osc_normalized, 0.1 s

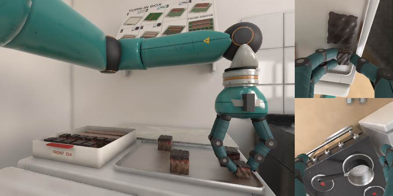R 389 -204 1169, 0 0 -100, 0 100 0, 126, tips 0 -75 146, 12 74 147, -12 74 147. L 491 142 882, 0 -1 -100, 57 -82 1, 22, tips 0 19 146, 12 -19 147, -12 -19 147. Base. Head 46 0. Camera 161 65 1007, 70 72 0, 72 -70 0

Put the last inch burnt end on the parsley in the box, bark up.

[0.000, 0.000, 0.000, 0.000, 0.000, 0.000, -1.00, 0.000, 0.000, 0.000, 0.000, 0.000, 0.000, 0.000, 0.000, 0.000, 0.000, 0.000, 0.000, 0.000, 0.000, 0.000, 0.93, 0.000, 0.000, 0.000, 0.000, 0.000, 0.000, 0.000, 0.000, 0.000, 0.000, 0.000, 0.000, 0.000, 0.000]
